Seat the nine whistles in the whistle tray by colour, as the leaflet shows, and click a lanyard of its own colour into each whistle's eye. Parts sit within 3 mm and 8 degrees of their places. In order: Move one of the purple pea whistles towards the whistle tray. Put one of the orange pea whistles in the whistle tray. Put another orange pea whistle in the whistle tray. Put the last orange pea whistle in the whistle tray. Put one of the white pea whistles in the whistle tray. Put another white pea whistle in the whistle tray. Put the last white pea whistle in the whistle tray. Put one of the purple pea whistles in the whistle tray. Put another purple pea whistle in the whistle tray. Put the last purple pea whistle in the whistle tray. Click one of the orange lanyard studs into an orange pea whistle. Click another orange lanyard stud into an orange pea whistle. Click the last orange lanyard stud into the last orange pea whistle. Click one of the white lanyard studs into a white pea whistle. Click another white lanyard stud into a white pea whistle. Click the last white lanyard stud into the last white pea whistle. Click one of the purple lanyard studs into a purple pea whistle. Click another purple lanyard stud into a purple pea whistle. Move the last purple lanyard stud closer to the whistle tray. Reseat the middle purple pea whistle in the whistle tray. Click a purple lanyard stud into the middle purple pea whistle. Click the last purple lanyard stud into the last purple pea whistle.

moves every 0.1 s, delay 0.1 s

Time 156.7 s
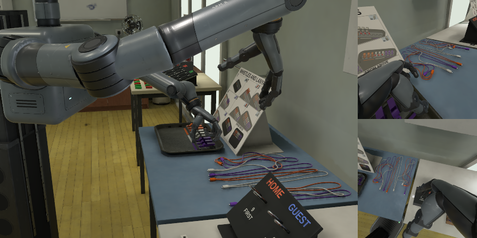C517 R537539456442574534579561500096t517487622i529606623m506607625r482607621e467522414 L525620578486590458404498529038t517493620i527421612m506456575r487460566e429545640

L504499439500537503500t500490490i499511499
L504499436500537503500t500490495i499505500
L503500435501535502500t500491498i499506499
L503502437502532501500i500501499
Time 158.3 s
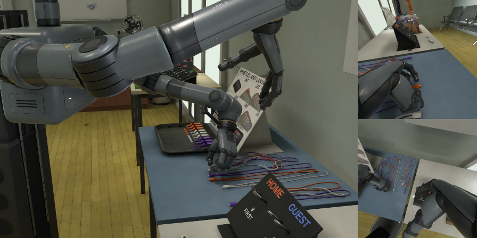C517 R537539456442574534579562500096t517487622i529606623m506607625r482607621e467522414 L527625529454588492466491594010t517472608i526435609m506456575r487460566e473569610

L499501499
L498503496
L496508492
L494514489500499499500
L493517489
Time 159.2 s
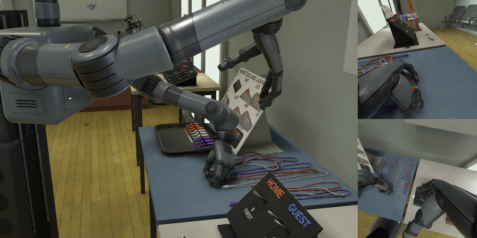C517 R537539456442574534579562500096t517487622i529606623m506607625r482607621e467522414 L524634524454588490464492593010t517472608i526435609m506456575r487460567e472573607

hold
hold
Lm500500502
hold
L500502501
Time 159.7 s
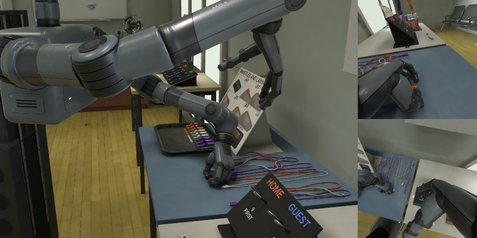C517 R536539456442574534579562500096t517487622i529606623m506607625r482607621e467522414 L524635524455589490464492593010t517472608i526435609m506456574r487460567e471573606

L500500501m500499503
L501499501
L504499502
L507500502
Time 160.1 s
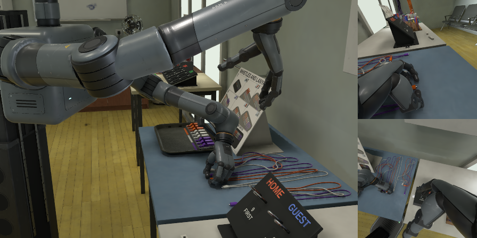C517 R536539456442574534579562500096t517487622i529606623m506607625r482607621e467522414 L525634524455589490464492593011t517473608i526435609m506456576r487460567e472573606

L508501501
L507501501m500500499
L506500501
L504500501
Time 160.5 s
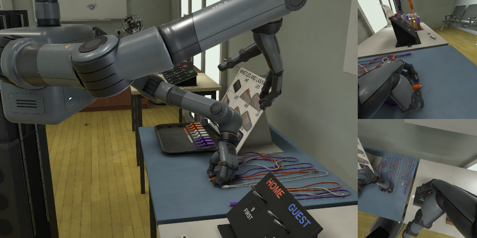C517 R537539456442574534579562500096t517487622i529606623m506607625r482607621e467522414 L528635524455589490464492593011t517473608i526435609m506456576r487460567e473573605

hold
hold
Lt500498500i500502500
Lt500495500i499505500
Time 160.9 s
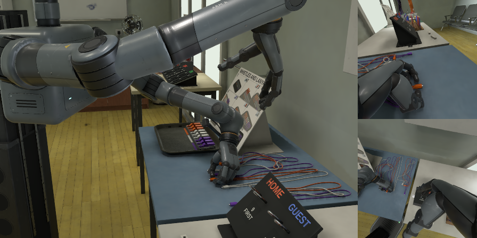C517 R536539456442574534579562500096t517487622i529606623m506607625r482607621e467522414 L529635525454589490464492593011t517473608i526435609m506456576r487460567e474573604

hold
Li500505500
Li500505500
Li500505500
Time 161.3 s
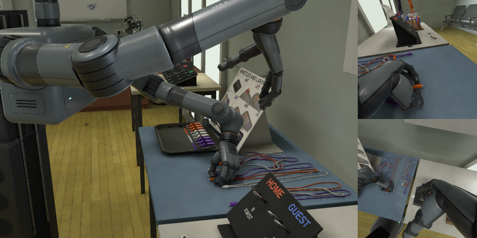C517 R536539456442574534579562500096t517487622i529606623m506607625r482607621e467522414 L529635525455589490464492593004t518468608i525440609m506456576r487460567e474573604

Lt500498500i500505500
Lt500497500i500501500
Lt500499499i500502499m500501499
Lt500497498i500503498m500501497r500500497
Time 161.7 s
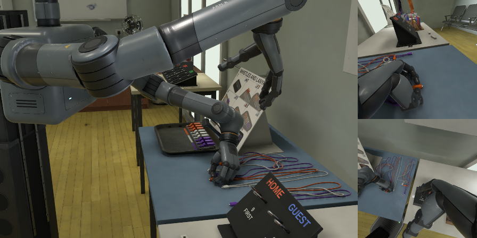C517 R536539456442574534579562500096t517487622i529606623m506607625r482607621e467522414 L529635525455589490464492593001t517467608i525444609m506456576r487460567e474573604

hold
Li500504498m500500497r500500497
Lm500500497r500500497
Lt501498500i500503499m500500497
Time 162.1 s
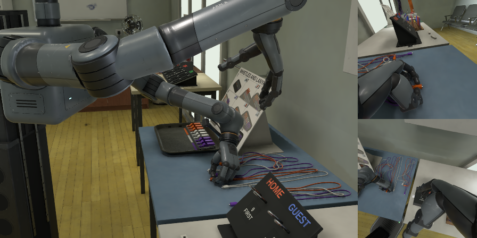C517 R537539456442574534579562500096t517487622i529606623m506607625r482607621e467522414 L529635525454589490464492593000t517467607i525445609m506456572r487460564e474573604

Lm500500497r500499498
hold
hold
hold
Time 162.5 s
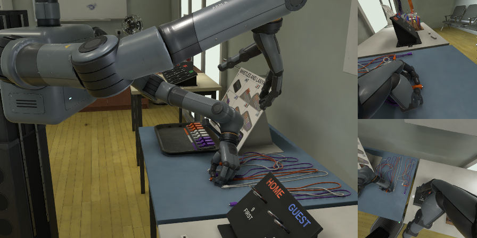C517 R537539456442574534579562500096t517487622i529606623m506607625r482607621e467522414 L529635525454589490464492593000t517467608i525445609m506456569r487459561e474573604

hold
hold
hold
L500496500
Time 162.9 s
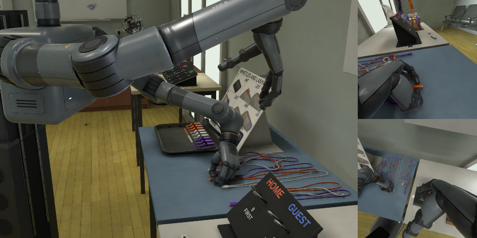C517 R537539456442574534579562500096t517487622i529606623m506607625r482607621e467522414 L529635525454589490464492593000t517467608i525445609m506456569r487459561e474573604

L500491500
L500483500
L500474500
L503460500501500498500
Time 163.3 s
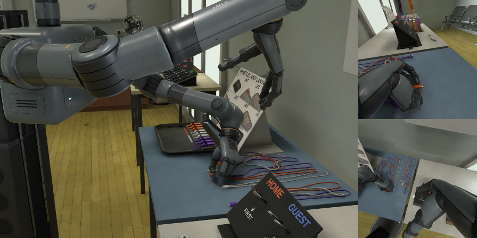C517 R537539456442574534579562500096t517487622i529606623m506607625r482607621e467522414 L529629525455589490464492593000t517467608i525445609m506456569r487459561e474572606

L506449500501500497500
L509441501501499495500e508477512
L511440502501499494500e509475511
L512439501501499492500t501497498
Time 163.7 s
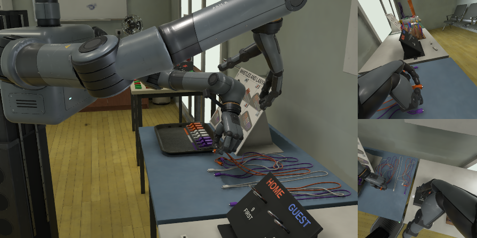C517 R537539456442574534579562500096t517487622i529606623m506607625r482607621e467522414 L532606525461592491463493593000t517467608i525445609m506456569r487459561e476564610

L513438501502499491500t501496498i500504498m500500499r500500499
L513439501502499491500t501495498m500499498r500499498
L512440502502499491500
L512440507502498490500t500497499i500503498
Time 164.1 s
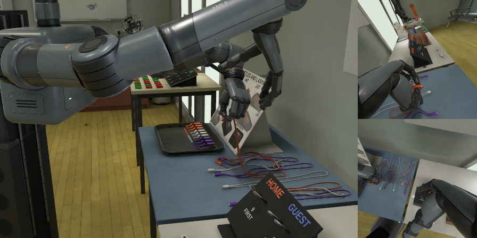C517 R537539456442574534579562500096t517487622i529606623m506607625r482607621e467522414 L537583525472596493461495592000t517467607i525445609m506456568r487459560e480554613

L511443516502498489500
L508451530502498489500m500501501r500501501
L503461543503498488500i500503499
L498475553503498488500r500501502
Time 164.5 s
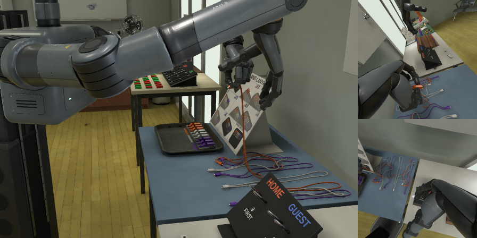C517 R537539456442574534579562500096t517487622i529606623m506607625r482607621e467522414 L543558533488599495457499591000t517467607i525445609m506456567r487458559e481543617

L495488559503497488500
L493497562503497488500
L493501561503497488500t501496499i500504498r500500499
L493504559504498488500m500499499r500499499
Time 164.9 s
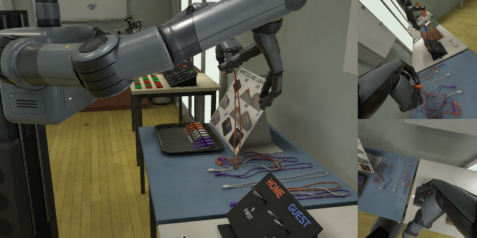C517 R537539456442574534579562500096t517487622i529606623m506607625r482607621e467522414 L542551558508600499454504588000t517467607i525445609m506456568r487459561e463537631

L494505557504498489500t501495498i499505497r500499498
L496508559504497488500m500499498r500499498
L497511560504496488500
L497514562505495488500
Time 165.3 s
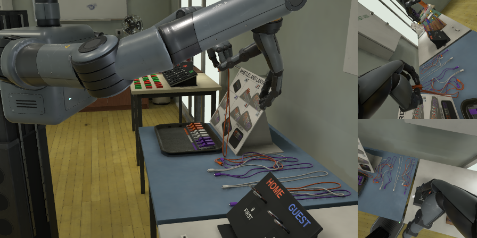C517 R537539456442574534579562500096t517487622i529606623m506607625r482607621e467522414 L539553587529596506451510587000t517467608i525445609m506455566r487458559e443543638

L498517562505495488500
L499519561505495487500
L499521560505495487500
L499522559505495488500
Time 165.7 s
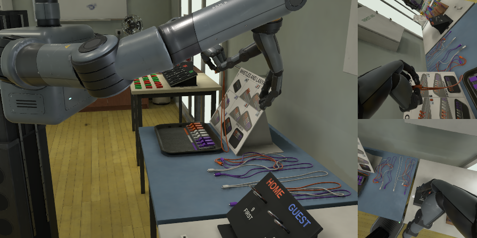C517 R536539456442574534579562500096t517487622i529606623m506607625r482607621e467522414 L539560614546588515447514584000t517467608i525445609m506455566r487458558e429557636

L500522560505495489500e479517491
L500522559505495489500
L498523558505495489500
L494527554505495489500
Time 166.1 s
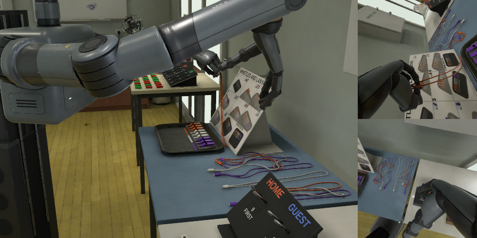C517 R536539456442574534579562500096t517487622i529606623m506607625r482607621e467522414 L539570641559577524444517581000t517467608i525445609m506455566r487458558e420565632

L489534549505495489500t502495498
L481542536505495489500t502496499i500504498
L473549521504496490500
L467551506504496491500m500500501r500500501
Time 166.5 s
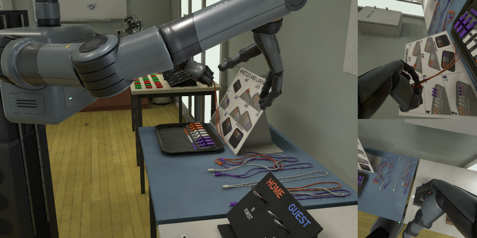C517 R537539456442574534579562500096t517487622i529606623m506607625r482607621e467522414 L533586660568565533442521578000t517467608i525445609m506455566r487458558e413575625

L466551495504496491500t501497499m500501502
L467552490504496492500r500501502
L470552490504496493500
L477545493503497495500
